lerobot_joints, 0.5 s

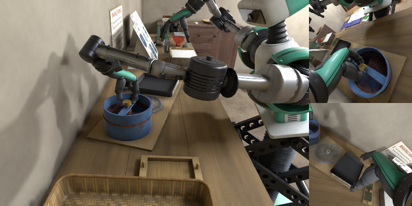R joints 130 55 -75 120 86 -97 64, 474 -151 267, 0 0 -100, 100 0 0, 96, tips 15 -12 123, 24 105 124, 6 106 125, -10 40 67, -22 39 60. L joints 115 28 -94 44 130 -109 -106, 600 203 121, 0 1 -100, 63 77 1, 22, tips 14 -27 125, 24 -64 125, 6 -64 125, -10 -41 66, -21 -39 60. Torso joints 138. Base. Camera 391 866 486, 15 -87 -48, -98 -18 2
{"right_j1.pos": 130.0, "right_j2.pos": 55.2, "right_j3.pos": -75.1, "right_j4.pos": 120.0, "right_j5.pos": 86.0, "right_j6.pos": -97.5, "right_j7.pos": 63.7, "right_grip.pos": 100, "right_thumb_x.pos": 15.0, "right_thumb_y.pos": -12.3, "right_thumb_z.pos": 123.0, "right_index_x.pos": 23.7, "right_index_y.pos": 105.4, "right_index_z.pos": 124.3, "right_middle_x.pos": 6.1, "right_middle_y.pos": 106.3, "right_middle_z.pos": 125.3, "right_ring_x.pos": -10.2, "right_ring_y.pos": 40.5, "right_ring_z.pos": 66.7, "right_little_x.pos": -21.6, "right_little_y.pos": 39.2, "right_little_z.pos": 59.8, "left_j1.pos": 114.5, "left_j2.pos": 28.2, "left_j3.pos": -94.0, "left_j4.pos": 44.0, "left_j5.pos": 130.4, "left_j6.pos": -108.6, "left_j7.pos": -105.9, "left_grip.pos": 23, "left_thumb_x.pos": 14.1, "left_thumb_y.pos": -26.7, "left_thumb_z.pos": 124.5, "left_index_x.pos": 23.7, "left_index_y.pos": -63.6, "left_index_z.pos": 125.5, "left_middle_x.pos": 6.3, "left_middle_y.pos": -63.6, "left_middle_z.pos": 124.8, "left_ring_x.pos": -9.7, "left_ring_y.pos": -40.6, "left_ring_z.pos": 66.0, "left_little_x.pos": -21.0, "left_little_y.pos": -38.7, "left_little_z.pos": 59.7, "t1.pos": 137.6, "forward.pos": 0.0, "left.pos": 0.0, "turn_left.pos": 0.0}

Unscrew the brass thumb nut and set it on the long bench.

{"right_j1.pos": 129.8, "right_j2.pos": 55.3, "right_j3.pos": -75.2, "right_j4.pos": 120.1, "right_j5.pos": 85.9, "right_j6.pos": -97.3, "right_j7.pos": 63.6, "right_grip.pos": 100, "right_thumb_x.pos": 14.9, "right_thumb_y.pos": -12.0, "right_thumb_z.pos": 123.1, "right_index_x.pos": 23.1, "right_index_y.pos": 105.6, "right_index_z.pos": 124.3, "right_middle_x.pos": 5.9, "right_middle_y.pos": 106.3, "right_middle_z.pos": 125.3, "right_ring_x.pos": -10.2, "right_ring_y.pos": 40.5, "right_ring_z.pos": 66.4, "right_little_x.pos": -20.8, "right_little_y.pos": 38.8, "right_little_z.pos": 59.5, "left_j1.pos": 119.3, "left_j2.pos": 53.1, "left_j3.pos": -97.3, "left_j4.pos": 81.8, "left_j5.pos": 123.6, "left_j6.pos": -68.3, "left_j7.pos": -47.6, "left_grip.pos": 5, "left_thumb_x.pos": 16.6, "left_thumb_y.pos": -44.8, "left_thumb_z.pos": 119.5, "left_index_x.pos": 22.8, "left_index_y.pos": -54.7, "left_index_z.pos": 123.2, "left_middle_x.pos": 5.8, "left_middle_y.pos": -57.9, "left_middle_z.pos": 122.5, "left_ring_x.pos": -9.6, "left_ring_y.pos": -40.5, "left_ring_z.pos": 60.3, "left_little_x.pos": -20.1, "left_little_y.pos": -39.3, "left_little_z.pos": 55.8, "t1.pos": 138.4, "forward.pos": 0.0, "left.pos": 0.0, "turn_left.pos": 0.0}
